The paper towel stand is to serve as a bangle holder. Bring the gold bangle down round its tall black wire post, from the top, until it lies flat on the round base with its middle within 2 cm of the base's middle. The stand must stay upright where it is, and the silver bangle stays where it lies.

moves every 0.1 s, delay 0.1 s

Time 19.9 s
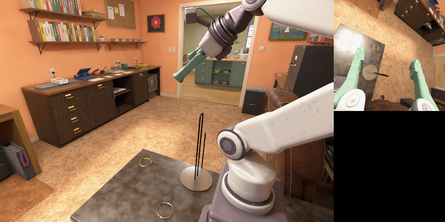C522 R513518375446564554539462584100

hold
R496507504498498497500
R490517511495496493500
R484527517492494490500
R480536521490491487500
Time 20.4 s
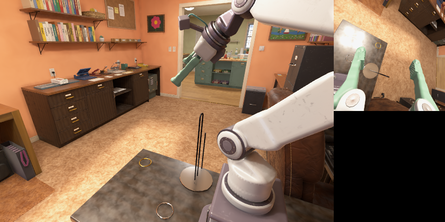C522 R511523379449571548533464587100

R479541523489489487500
R480543523489488488500
R481543523489488489500
R481543522490488490500
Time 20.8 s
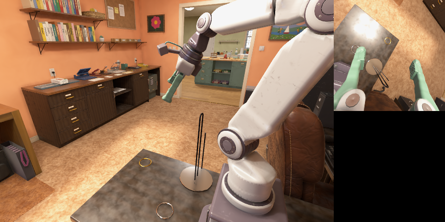C522 R502541388457586527511475596100

R481544521491488492500
R481545521492488494478
R482546522492489495500
R483546521493489496500
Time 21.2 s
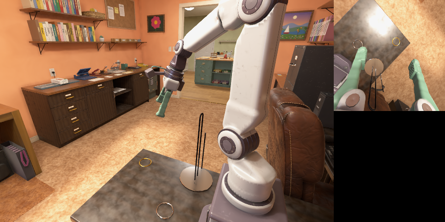C522 R493561398465593507491490599088

R483547521494489497500
R483548521495489498500
R484549521496490499500
R485549520497491499500
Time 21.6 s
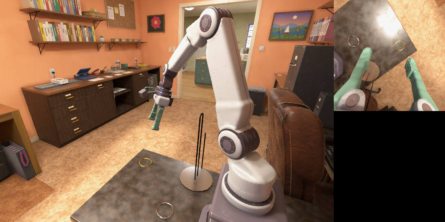C522 R486582407470595492474500597078

R485550519498491500500
R485551519499491501500
R485551519499492502500
R486551518500492503500
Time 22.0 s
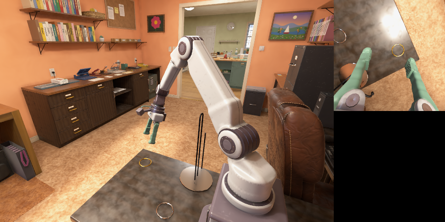C522 R479604415471594484461504592078

R487552517501492503500
R487553517501493503500
R489546514502495503500
R492535511502496503500
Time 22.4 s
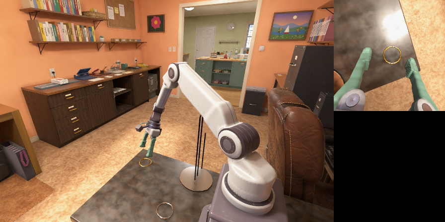C522 R474627422470593480451503587078

R495520508
R498508504
R500501501501500501500
hold
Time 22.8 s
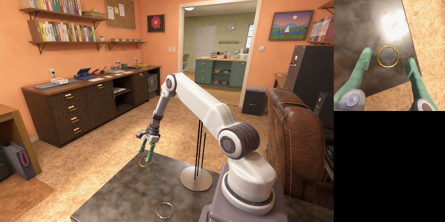C522 R472634424468593480448500586078

hold
R500501500501500499500
R500509501503500496500
R501517502504500493500
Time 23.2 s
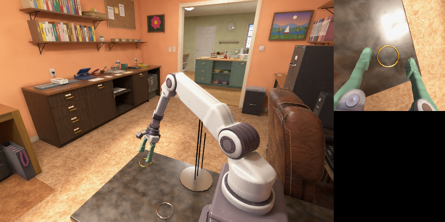C522 R472635424469593482448500586078

R501519501504500493500
R500516500503500495500
R500511500
R500507500501500499500
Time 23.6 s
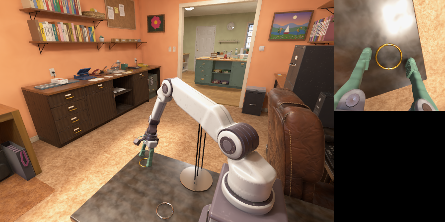C522 R472642425478596486448500586078

R500503500
R500502500
R500501500
hold
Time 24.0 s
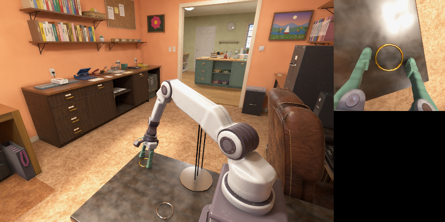C522 R472644425478597487448500586078

hold
R500500500500500500478
hold
hold
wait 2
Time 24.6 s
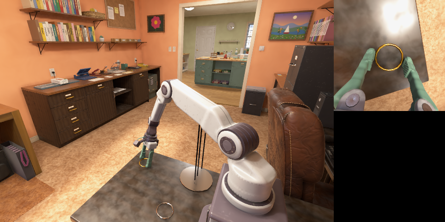C522 R472644425478597486448500586064

hold
R500501500500500500492
hold
hold
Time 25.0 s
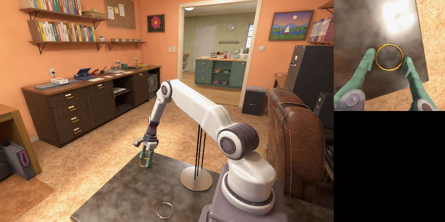C522 R472644425478597486448501586063

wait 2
R500495500500500502500
R501488499499499503500
R505483496497493502500
R511481492496486500500
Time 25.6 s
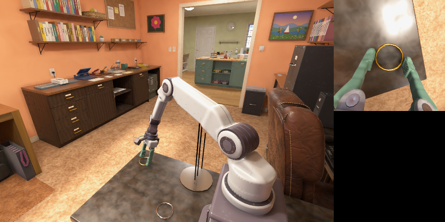C522 R473640424476596485447500585063

R516475488496479499500
R519469486496475499500
R519466486496473499500
R519466486497472499500
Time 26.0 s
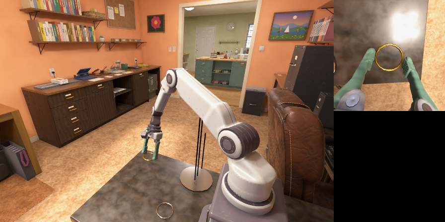C522 R480628419483595473422504563063

R518465488497472499500
R518465489497472499500
R517464489498472499500
R516464490498472498500
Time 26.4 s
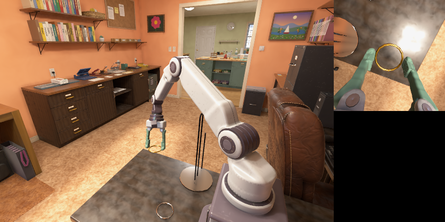C522 R488613414497594465403506525063

R516464492498472498500
R516463492499472498500
R516463492499472498500
R516463493499473498500
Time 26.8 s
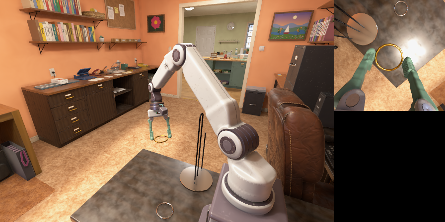C522 R495597410514593467402508482063

R517464493499473497500
R517464493498473496500
R517464493498473496500
R518464494499473496500
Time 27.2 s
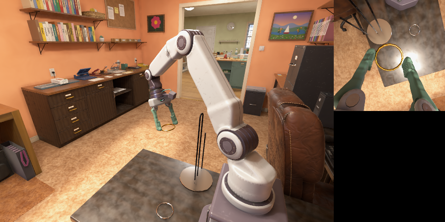C522 R503581407530592474418511444063

R519465494498473495500
R520466493498473494500
R521468492497473493500
R523470493496473492500
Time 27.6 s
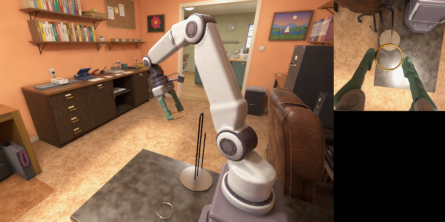C522 R512565404544589488449514415063

R525474493495474492500
R527477492495474491500
R530482492493475490500
R530486492492477489500
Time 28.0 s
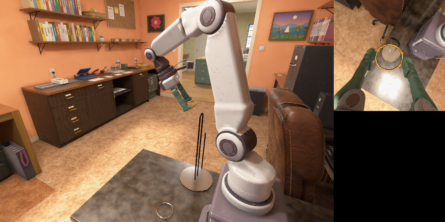C522 R525554400558581504493509401063

R526492493492482491500
R519496494494487493500
R510499497497493496500
R503500499499498499500
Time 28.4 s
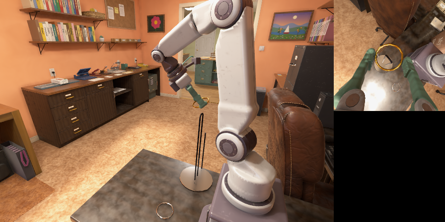C522 R533551398565575510514501401063

hold
hold
R500510499
R501521498
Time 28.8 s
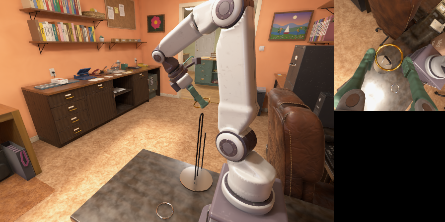C522 R534552398565575510515500401063

R501523499
R501522500
R500525500
R500530500
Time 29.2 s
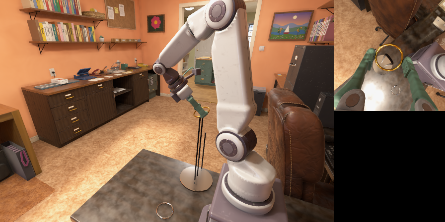C522 R534562397565575510514500401063

R499540500
R499550499
R500554499
R500555499
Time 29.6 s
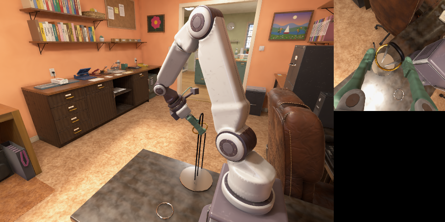C522 R534581397566575510514500401063

R500555500
R499554500499500502500
R499554499
R500554499
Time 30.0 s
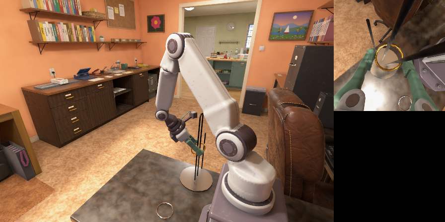C522 R534605397565575509514500401063

R500554499
R499553499
R499545499
R500536500
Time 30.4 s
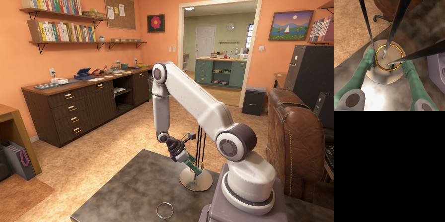C522 R534629397565575509514500401063

R500525500
R500517500
R499511500
R499507500
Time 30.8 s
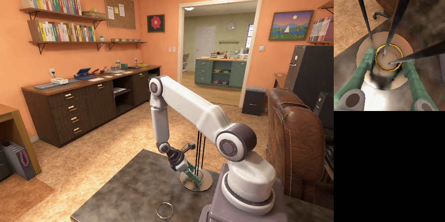C522 R534640397565575510514500401063

R500504500
R500502500
hold
hold
R500501500500500500515
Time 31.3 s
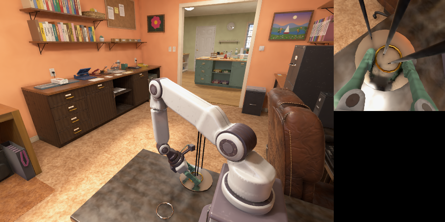C522 R534640397565576510515500401063

hold
R500501500
hold
R499498500
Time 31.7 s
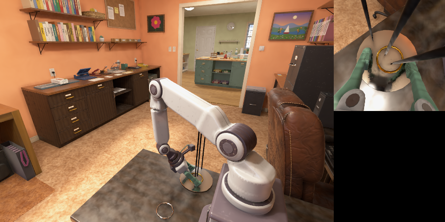C522 R534641397565576509515500401078

R496492499
R490485499
R481479498
R471474497500500504500
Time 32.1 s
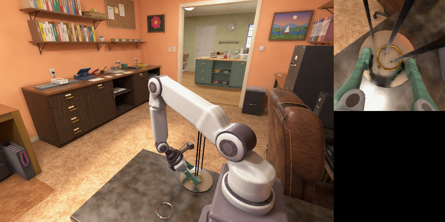C522 R532637397565576510515500401078

R463471495499500511500
R462472495498500515500
R466476495497500515500
R476484497498500511500
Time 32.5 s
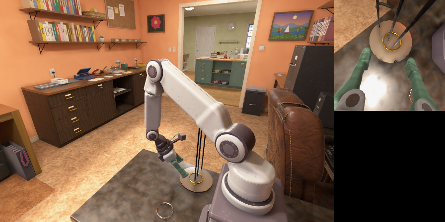C522 R517625395554584509515501401078

R490494499
hold
R500500500
hold
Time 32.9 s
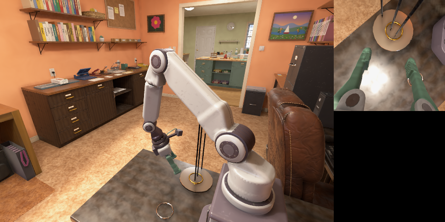C522 R511621394545589507515500401078

hold
hold
hold
hold
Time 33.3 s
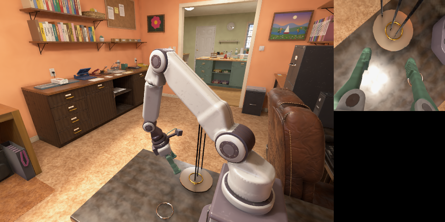C522 R511621394545589507515500401078

hold
hold
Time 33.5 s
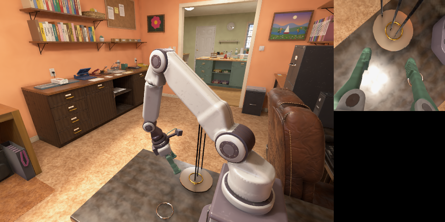C522 R511621394545589507515500401078

hold
hold
hold
hold
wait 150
done
